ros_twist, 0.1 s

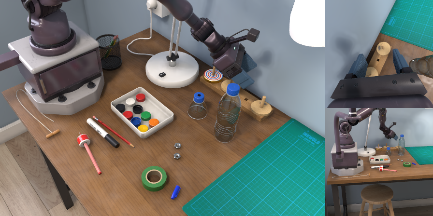R 418 367 129, 65 42 -64, 54 -84 0, 66. Camera 800 -269 691, -54 46 -70, 65 76 0

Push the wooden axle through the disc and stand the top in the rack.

finished: true
